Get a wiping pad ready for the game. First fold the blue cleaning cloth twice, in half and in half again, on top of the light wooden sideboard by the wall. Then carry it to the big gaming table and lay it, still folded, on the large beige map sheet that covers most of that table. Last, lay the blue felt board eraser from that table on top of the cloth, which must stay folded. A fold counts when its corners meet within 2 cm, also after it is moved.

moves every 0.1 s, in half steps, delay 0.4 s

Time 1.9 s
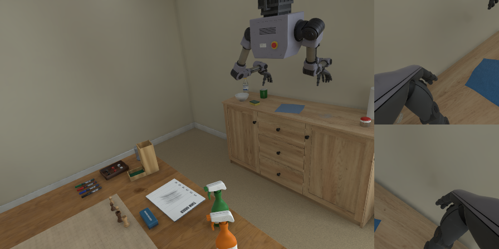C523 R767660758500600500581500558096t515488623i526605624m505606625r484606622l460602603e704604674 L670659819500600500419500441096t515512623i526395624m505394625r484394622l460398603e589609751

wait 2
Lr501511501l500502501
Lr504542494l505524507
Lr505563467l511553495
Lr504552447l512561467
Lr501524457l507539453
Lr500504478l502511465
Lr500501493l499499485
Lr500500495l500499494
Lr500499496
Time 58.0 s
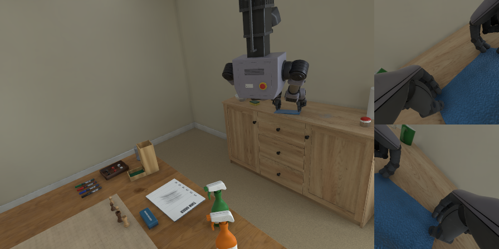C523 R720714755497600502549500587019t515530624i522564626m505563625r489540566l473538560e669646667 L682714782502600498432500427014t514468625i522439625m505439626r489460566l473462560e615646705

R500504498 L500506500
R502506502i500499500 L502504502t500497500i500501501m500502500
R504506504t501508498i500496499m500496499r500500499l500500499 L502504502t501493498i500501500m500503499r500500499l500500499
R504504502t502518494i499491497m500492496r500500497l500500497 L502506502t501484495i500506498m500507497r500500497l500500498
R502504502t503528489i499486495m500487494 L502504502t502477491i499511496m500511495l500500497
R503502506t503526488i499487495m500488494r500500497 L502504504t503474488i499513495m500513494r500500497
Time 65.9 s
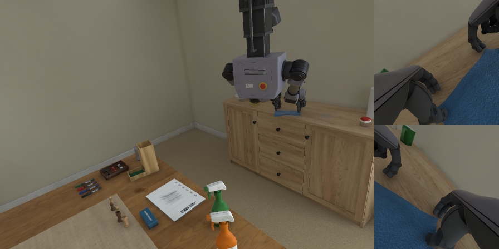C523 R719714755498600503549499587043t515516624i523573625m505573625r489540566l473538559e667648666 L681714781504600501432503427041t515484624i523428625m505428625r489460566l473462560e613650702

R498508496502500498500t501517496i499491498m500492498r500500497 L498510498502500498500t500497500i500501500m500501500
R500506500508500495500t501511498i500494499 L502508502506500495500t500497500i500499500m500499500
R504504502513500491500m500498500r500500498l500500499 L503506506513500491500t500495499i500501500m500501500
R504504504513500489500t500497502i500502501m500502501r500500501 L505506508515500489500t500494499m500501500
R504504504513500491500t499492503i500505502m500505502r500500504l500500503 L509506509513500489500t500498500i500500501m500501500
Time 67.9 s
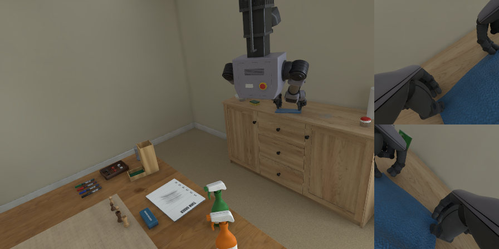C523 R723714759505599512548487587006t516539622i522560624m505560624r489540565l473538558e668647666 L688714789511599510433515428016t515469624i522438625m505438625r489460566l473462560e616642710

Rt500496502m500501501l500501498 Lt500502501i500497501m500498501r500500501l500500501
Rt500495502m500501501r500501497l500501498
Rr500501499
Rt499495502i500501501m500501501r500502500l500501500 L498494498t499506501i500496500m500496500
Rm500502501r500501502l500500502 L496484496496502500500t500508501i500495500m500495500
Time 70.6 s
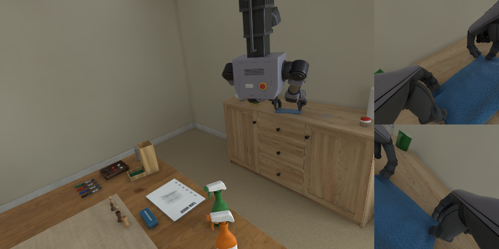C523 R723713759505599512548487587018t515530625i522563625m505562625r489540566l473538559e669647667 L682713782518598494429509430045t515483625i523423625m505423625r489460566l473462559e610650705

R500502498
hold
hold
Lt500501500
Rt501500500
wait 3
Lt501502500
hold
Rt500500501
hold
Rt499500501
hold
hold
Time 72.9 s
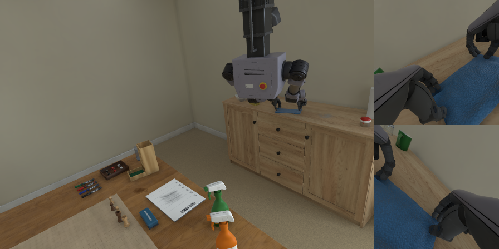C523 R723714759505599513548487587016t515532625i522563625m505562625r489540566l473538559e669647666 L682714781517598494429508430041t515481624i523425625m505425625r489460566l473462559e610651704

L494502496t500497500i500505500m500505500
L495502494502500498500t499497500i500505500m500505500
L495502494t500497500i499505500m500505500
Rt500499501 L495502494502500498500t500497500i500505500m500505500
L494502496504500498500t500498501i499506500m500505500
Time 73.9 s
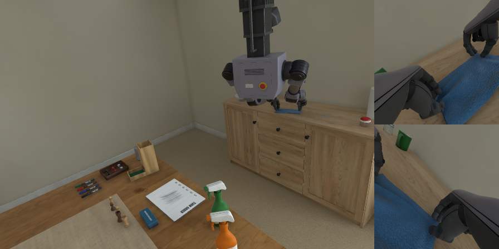C523 R723714759505599513548487587016t515531624i522563625m505562625r489540566l473538559e669647666 L680714779519598497430511430013t516469624i522440626m505440625r489460566l473462559e607655700

Lt500496500i499507498m500506499
Lt500495500m500506499
L498502498t500494499m500506499
Rt499499500 Lt501491497i500505498m500505498
Lt502478491i499512495m500511494r500500497l500500498
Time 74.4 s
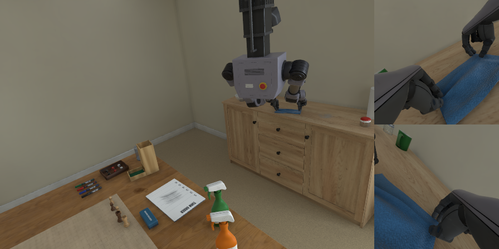C523 R723714759505599513548487587016t515532625i522563625m505562625r489540566l473538559e669647666 L679714778521598499430514430000t515462625i521448626m505447626r489460566l473462559e606657697

L498502500t504467484i499518492m500516490
Lt504466483i499517492m500517489r500500497l500500497
Rt499498500 Lr500500497
Lt505468484m500516490r500500497l500500498
Lr500500497l500500498
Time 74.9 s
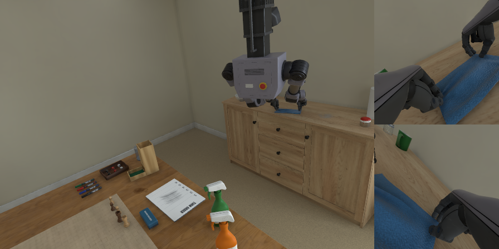C523 R723714759505599513548487587016t515531624i522563625m505562625r489540566l473538559e669647666 L679714778521598499430514430000t515460624i520452625m505450626r489460565l473462558e605657697

Lr500500497l500500498
L502494502498500502500i499516492l500500498
L505484506494500505500r500499497l500499498
L507476509491500507500l500499498
L505474508492500505500l500499498
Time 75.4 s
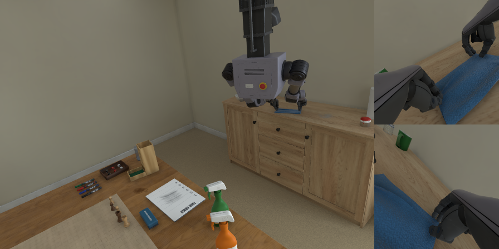C523 R723714759505599513548487587016t515531624i522563625m505562625r489540566l473538559e669647666 L678714778521598499430514430000t514459624i520453625m505451626r489460560l473462555e605657697

Rt500498501 L503480506494500503500r500499499
Ll500499499
Lr500499499
Ll500499499
hold
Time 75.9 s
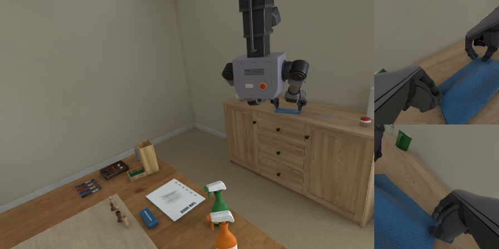C523 R723714759505599513548487587017t515531624i522563625m505562625r489540566l473538559e669647666 L680709779517598493429507429000t513458624i520452625m505451626r488459557l473461552e608654700

hold
R498488500i500501500m500501500 L500496500
R494476500t499496500i500502500m500502500 L500492500
R488476501500498506500t500496500i500504500m500504500 L500490500
R482486501499494512500t500500499i500501500m500502500 L500492500
R480492502501494514500t500498499i500503500m500504500 L502492500
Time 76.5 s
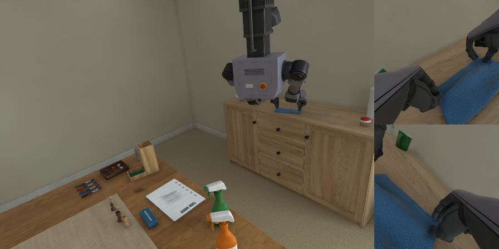C523 R723713759505599512548487587017t515531625i522563625m505562625r489540566l473538559e669647666 L680708780517598492429506429000t513458624i520452625m505451626r488457556l472460551e608654701

R478496502501494514500t500499499i500501500m500502500 L502492500
R476496502499494514500t500495500i500505500m500505500 L502492500
R476494500499492514500t500498500i500502500m500502500 L502492502
R478494500499494514500t500495500i500505500m500505500 L500492502
R480496500499494514500t500494500i501506500m500506500 L500492500
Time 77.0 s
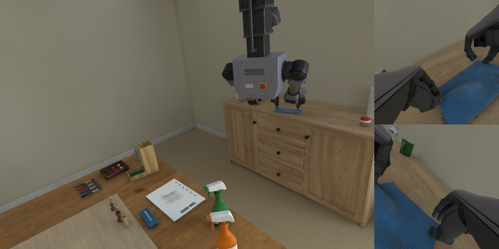C523 R718709759497599512546491588024t515527624i522566625m505566625r489540566l473538559e667648665 L680706780517598492429506429000t513458624i520452625m505451626r488457556l472460551e608653701

R486498501
hold
R500500500
hold
hold
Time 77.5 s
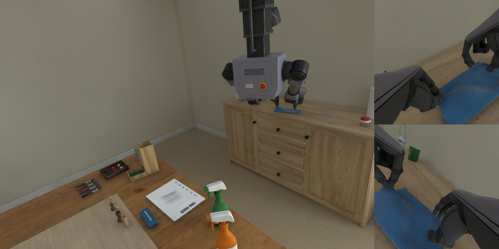C523 R712708760484598511541497591038t515521624i523573625m505574625r489540566l473538559e667648666 L680704780517598492429506429000t513458624i520452625m505451626r488457556l472460551e609653701

hold
R481500506505500510500t500502500 L498500502498502498500
R463502515508500521500t501506500i500498500m500498500r500500499l500500499 L498500502496502496500
R452502520510500527500t500502500r500500501l500500501 L498500502495500494500
R452500520510498527500t500504500i500498500m500498500r500499500l500500499 L498500502493500491500
R456502516510498525500t500499500r500500501l500500501 L498500502495500492500
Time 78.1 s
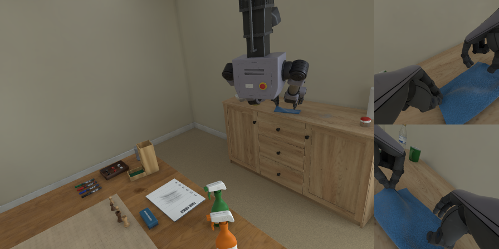C523 R711708760483598511541497591042t515519624i523575625m505575625r489540566l473538559e667648666 L680704780517598492429506430000t513458624i520452625m505451626r488457556l472460551e609653701

R463506515510500523500t500501500 L498498502497500494500
R473512510507500517500t501507499i500496500m500496500r500500498l500500499 L500500500496500496500
R484518505503500510500t500499500i500501500m500501500r500500499l500501500 L500500500496500496500
R490520503503500506500t500504500i500498500m500498500l500500499
R490518501t499496501i500501500m500500501r500500501l500500501
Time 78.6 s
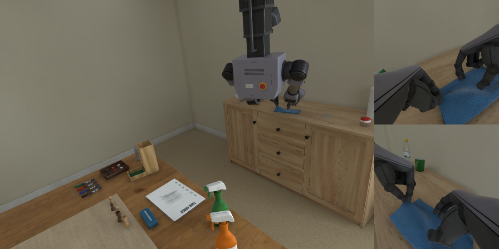C523 R699708765461590520541498591035t515523624i523573625m505573625r489540566l473537559e667648666 L680704780523597487429508430000t513458624i520452625m505451626r488457556l472460551e607654703

R496512500502500502500m500499500
hold
R502500500t500498500
hold
hold
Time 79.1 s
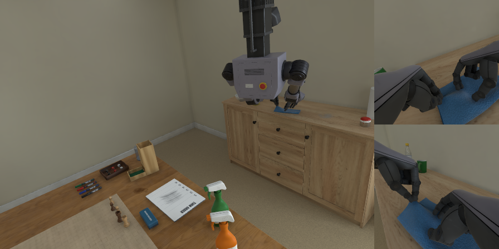C523 R694712766454586523541498591032t515525624i523571625m505571625r489540565l473538559e668647667 L680704780525596485430508429000t513458624i520452625m505451626r488457556l472460551e606654704

hold
hold
R498500502
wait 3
R500500502 L498490498
R500502504 L496482498
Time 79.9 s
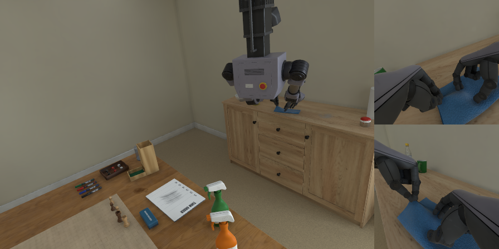C523 R694713766453586523541498591035t515522624i523572625m505571625r489540566l473538560e668646667 L680704780525596485430508429000t513458624i520452625m505451626r488457556l472460551e606654704

R498502504 L498478498
R498502502 L498478498
L498486496
hold
hold
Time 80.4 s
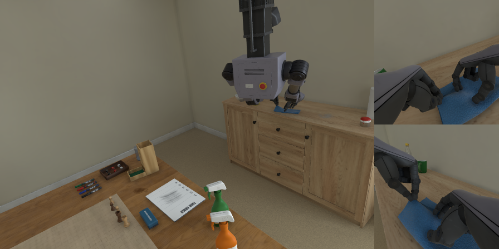C523 R694713767454585523541498591035t515522624i523572625m505571625r489540566l473538560e668646668 L679702780525596486430508429000t513458624i520452625m505451626r488457556l472460551e606655703

hold
Rt500504500i500497500m500497500
Rt500505500i500496500m500496500
Rt500505500i500496500m500496500
Rt500505500i500496500m500496500
Rt500504500i500496500m500496500
Rt500504500i500496500m500496500
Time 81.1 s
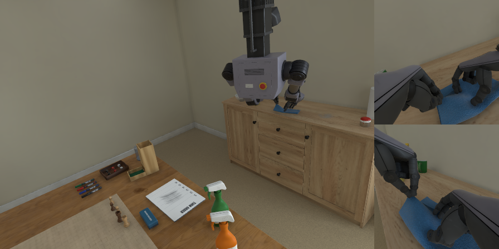C523 R694713767453586523541498591034t515523624i523572625m505571625r489540566l473538560e669645668 L679699779525596485430508429000t513458624i520452625m505451626r488457556l472460551e606655702

Rt500504500i500496500m500496500
Rt500504500i500496500m500496500
Rt500504500i500496500m500496500
Rt500505500i500495500m500496500
Rt500505500i500495500m500495500
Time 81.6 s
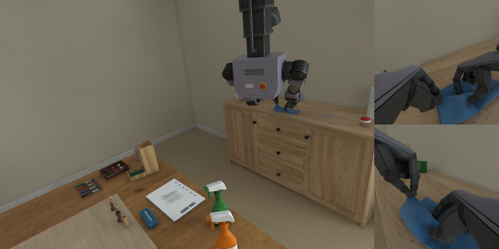C523 R694713767453586523541498591020t515530624i522565625m505564625r489540566l473538560e669645668 L679699779525596485430508429000t513458624i520452625m505451626r488457556l472460551e606655702

R500500502t500505500i500495500m500495500
Rt500505500i500495500m500495500
Rt500505500i500495500m500495500
Rt500505500i500495500m500495500
Rt500507500i499494500m500495500
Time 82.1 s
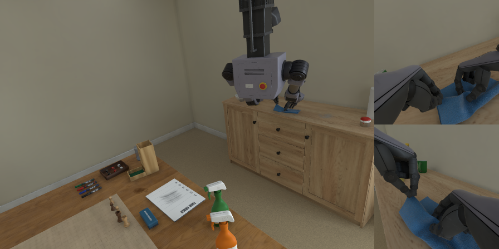C523 R694713767453586523541498591007t515536625i521558625m505558625r489540566l473538560e669645668 L679699779525596485430508429000t513458624i520452625m505451626r488457556l472460551e606655702

Rt500508499i499493499m500494499
Rt501511497m500494498
Rt503525491i499486495m500488494r500500498l500500498
Rt504536484i498480492m500482490r500500497
Rt505539481i498478491m500481489l500500497
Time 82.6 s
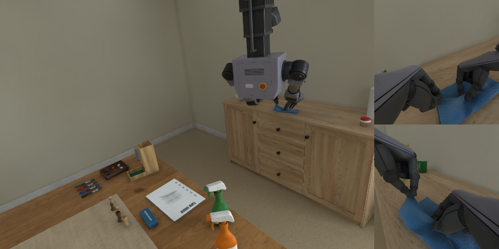C523 R694713767453586523541498591000t515539626i521553626m505553626r489540566l473538560e669645668 L679699779525596485430508429000t513458624i520452625m505451626r488457556l472460551e606655702

Rr500500497
Rr500500497l500500498
Rl500500498
Rr500500497l500500498
Rl500500498
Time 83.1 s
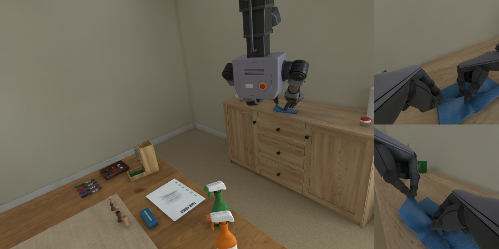C523 R694713767453586523541498591000t514540626i521551626m505550626r489540563l473538557e669645668 L679699779525596485430508429000t513458624i520452625m505451626r488457556l472460551e606655702

R506492497498500498500r500501497l500501498 L500500502
R514480495499500494500l500501498 L498504506498500502500
R516470495497500492500r500501498l500501498 L495506508
R516468497495500492500r500501499l500501498 L497506508
R516468499493500491500r500501499 L499508508
R514468501493500491500r500502499l500501499 L500508506
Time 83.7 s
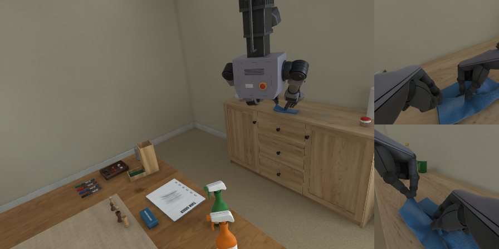C523 R695712767454586522541498591000t514540626i521552626m505550626r488541558l473538553e668645668 L679699779525596485430508429000t513458624i520452625m505451626r488457556l472460551e606655702

R510474503495500494500 L498506506
R506488500496500496500 L496502504500500502500
hold
hold
hold
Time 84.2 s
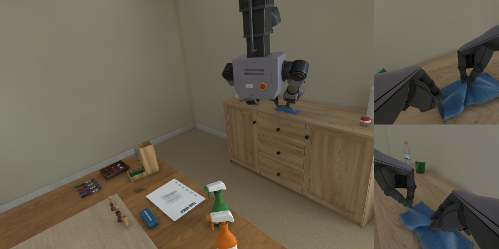C523 R698703767461590518541500591000t515541626i521552626m505550626r488543556l472540551e666646668 L679701781525596484429507429000t514458624i520452625m505450626r488457556l472460551e606654704

R507500507502500498500 L505504512506502499500
R507502515504500496500 L512510525512506497500
R507504517506502497500 L512512529514506495500
R503510514508504499500 L510514529515504493500
R501516510510504499500 L508520525517504491500
R501518508510504499500 L508522523517506491500
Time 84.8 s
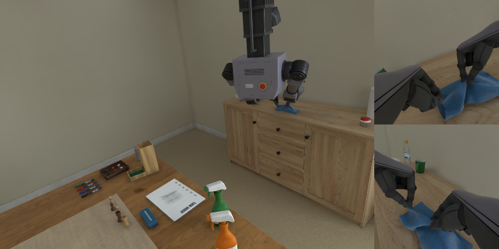C523 R698703767462591518541500591000t515541626i521552626m505550626r488543556l472540551e666645669 L680702781525596485429507430000t514458624i520452625m505450626r488457556l472460551e606653705

R502520504508504501500 L506526519515504491500
R498522500506502504500 L503526512513502491500
R497524494503500506500 L500526506511502493500
R497522492501500506500 L498524504506500495500
R499514494 L498514504
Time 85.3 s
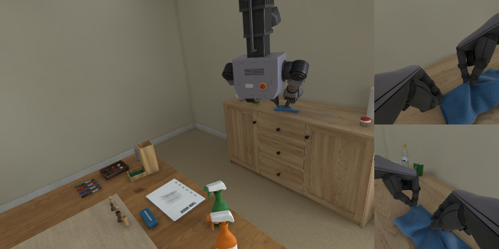C523 R699706771464590525544492590000t515541626i521552626m505550626r488543556l472540551e667644670 L683706788531595496426521436000t514458624i520452625m505450626r488457556l472460551e606650710

hold
R502502498
hold
hold
R500500500
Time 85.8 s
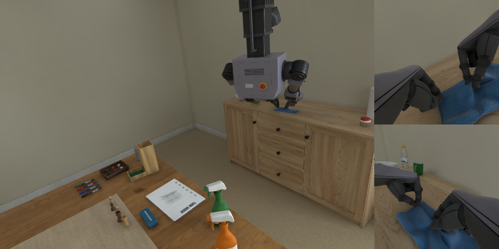C523 R697711771461588528545492589000t515541626i521552626m505550626r488543556l472540551e668644670 L684712790536593502427529438000t514458624i520452625m505450626r488457556l472460551e606650711

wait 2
L498500504502500500500
hold
Rt504531486i499485493m500488492r500499502l500500501
Rt502510495i500499499m500501497r500498506l500499504
Rt500491499i501506499m500514500l501498506
Rt500486499i501511500m500515500r500497507l500499505
